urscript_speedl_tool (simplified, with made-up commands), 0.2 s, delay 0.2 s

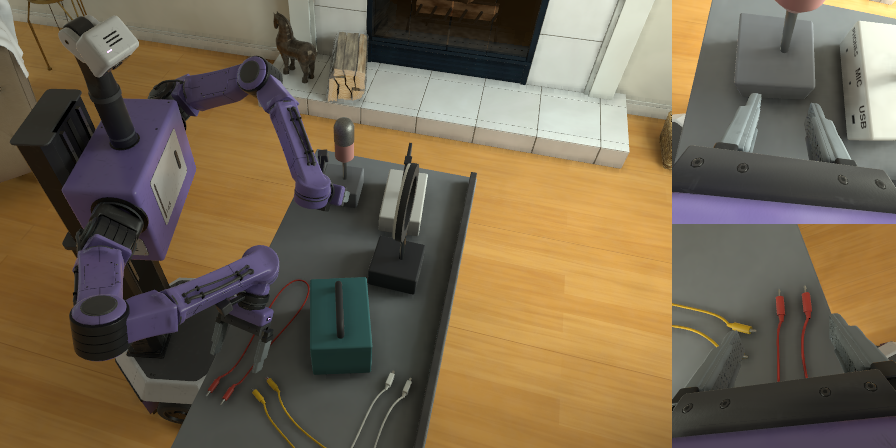R -241 1075 560, -28 74 -61, -90 0 43, 94. L -28 1043 1014, 24 73 64, 94 0 -34, 50. Base. Camera 1140, -2 75 66, 100 2 0

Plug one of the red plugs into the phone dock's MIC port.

right: speedl(in_tool([0.000, 0.000, 0.000, 0.00, 0.00, 0.00]), a=5)
right: rq_move(0)
left: speedl(in_tool([-0.052, 0.023, 0.091, 0.37, -0.09, -0.40]), a=5)
left: rq_move(119)
set_base([0.000, 0.000, 0.00])
